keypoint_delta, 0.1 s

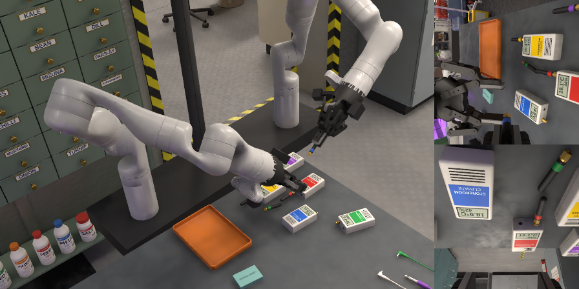R 103 856 969, 54 72 45, -63 -1 78, 54. L 190 798 1063, -62 57 -53, 43 82 37, 8. Camera 971, -6 60 80, 100 10 0

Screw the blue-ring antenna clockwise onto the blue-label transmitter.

R513504492473533458468532480 L500500500498494497504506502
